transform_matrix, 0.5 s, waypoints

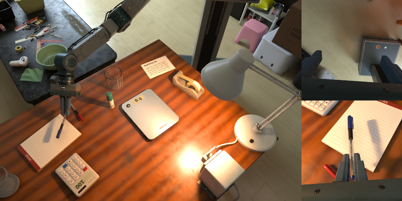R 734 -668 812, 70 1 -71, 2 -100 1, 8. L 451 377 1079, 0 0 -100, 0 -100 0, 110. Camera 1207 -254 1641, -57 -7 -82, -12 99 0
right matrix: 0.709 0.024 0.705 0.734 0.026 -1.000 0.007 -0.668 0.705 0.013 -0.709 0.812; gripper: 0.008
left matrix: 1.000 0.000 -0.002 0.451 0.000 -1.000 0.001 0.377 -0.002 -0.001 -1.000 1.079; gripper: 0.110

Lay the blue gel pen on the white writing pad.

right matrix: 0.640 -0.367 0.675 0.787 -0.249 -0.930 -0.269 -0.681 0.727 0.004 -0.687 0.809; gripper: 0.000
left matrix: 1.000 0.000 -0.001 0.450 0.000 -1.000 0.000 0.377 -0.001 0.000 -1.000 1.079
